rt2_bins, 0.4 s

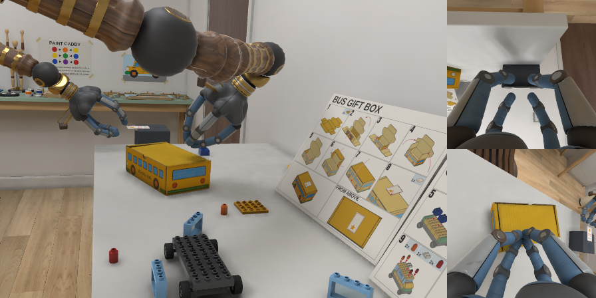R 733 -49 129, -46 45 -77, 70 72 0, 2, tips 0 -9 179, 12 1 180, 1 12 179, -11 2 180. L 716 419 82, 77 -25 -59, -18 80 -57, 46, tips 0 33 179, 33 0 179, 0 -33 179, -33 0 179. Base. Camera 151 -997 371, 57 79 -23, 82 -57 6

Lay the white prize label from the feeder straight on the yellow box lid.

0 128 128 128 128 128 128 255 128 127 128 128 128 128 128 129 128 128 128 128 152 120 124 127 123 129 212 128 125 128 124 128 128 128 131 128 132 128 128 128 128 128
